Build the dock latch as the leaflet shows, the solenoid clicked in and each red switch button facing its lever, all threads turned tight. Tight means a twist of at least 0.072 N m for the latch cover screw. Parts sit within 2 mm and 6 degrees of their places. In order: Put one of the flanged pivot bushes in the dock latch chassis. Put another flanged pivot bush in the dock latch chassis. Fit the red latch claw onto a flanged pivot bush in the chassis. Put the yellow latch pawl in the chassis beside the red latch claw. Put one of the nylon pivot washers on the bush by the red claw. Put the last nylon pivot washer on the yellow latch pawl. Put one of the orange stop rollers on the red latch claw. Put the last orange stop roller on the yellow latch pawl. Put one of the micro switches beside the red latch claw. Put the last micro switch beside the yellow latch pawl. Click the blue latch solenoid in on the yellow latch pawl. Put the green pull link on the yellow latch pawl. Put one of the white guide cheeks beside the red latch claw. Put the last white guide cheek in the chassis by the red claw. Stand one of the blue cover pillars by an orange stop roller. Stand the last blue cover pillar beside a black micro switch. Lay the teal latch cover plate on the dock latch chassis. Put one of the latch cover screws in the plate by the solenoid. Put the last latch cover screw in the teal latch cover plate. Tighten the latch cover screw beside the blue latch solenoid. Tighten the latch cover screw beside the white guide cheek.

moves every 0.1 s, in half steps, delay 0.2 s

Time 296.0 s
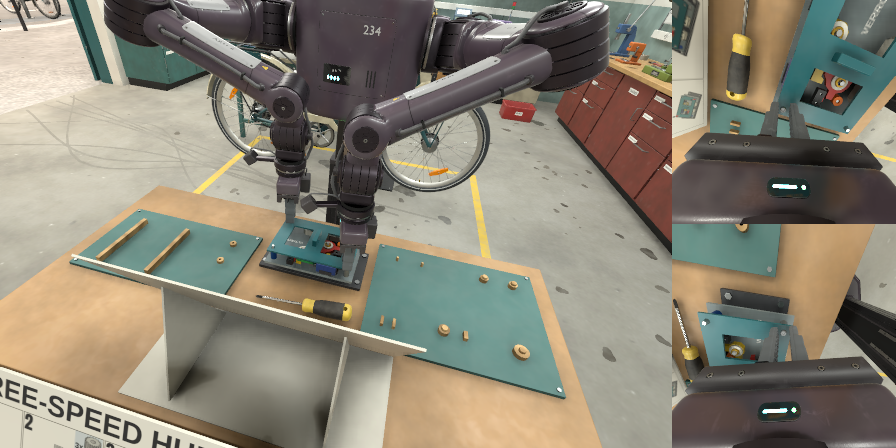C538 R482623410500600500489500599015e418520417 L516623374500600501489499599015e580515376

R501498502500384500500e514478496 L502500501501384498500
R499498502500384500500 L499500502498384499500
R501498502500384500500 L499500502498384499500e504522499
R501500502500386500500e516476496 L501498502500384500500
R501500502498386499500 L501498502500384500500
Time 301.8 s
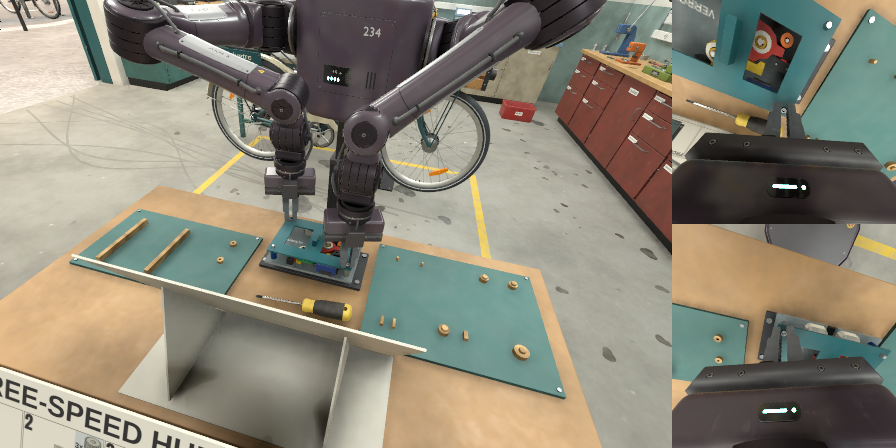C538 R482623410500600501600500509007e415529419 L517623374500600500600500510008e571503379

hold
L499498502
R501490502 L499490502
R499478502500500500540 L503478503500500500540
R491462503500500500540e493454508 L512462502500494500540
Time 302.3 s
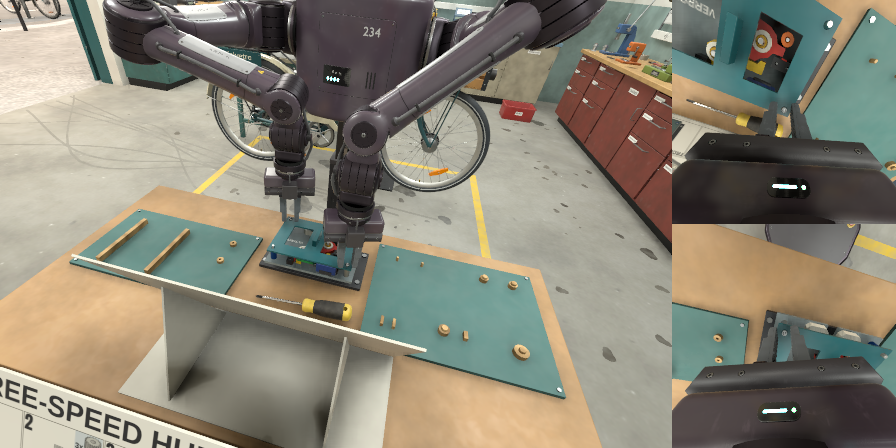C538 R482623410500600500600500509018e415529419 L516623373500600500600500510018e571503379

R477454506498500499528e485442521 L527454502498484499540
R447466509e456464549 L556466502498462499540
R417482511 L583482502500444500527e593508511
R403492511 L594492501500436500500e618538510
R401498510 L598498500500434500500e626560517
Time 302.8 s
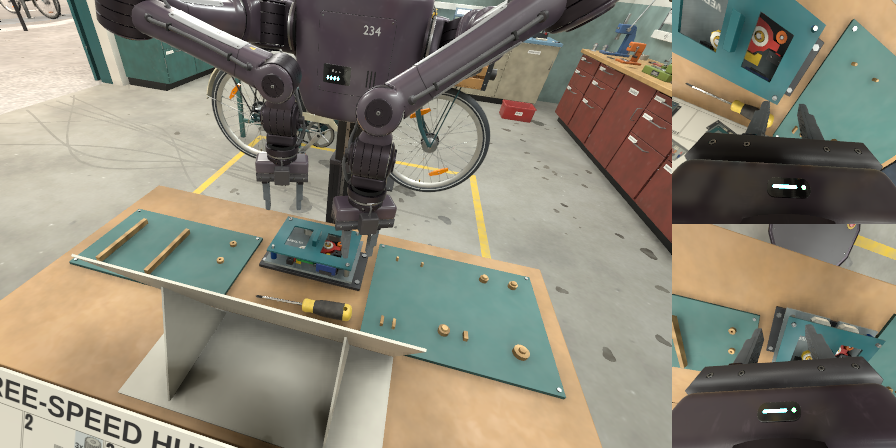C538 R476615411500600500600500509060e409519425 L523615373500600500597500525047e580497381

R401500510501500502500 L601500499500434500500e624568531
R400500512 L602500499500434500500e612558546
R400500512 L602500501501434498500
R400500512 L599500503501434498500
R402500513 L596500499500436500500
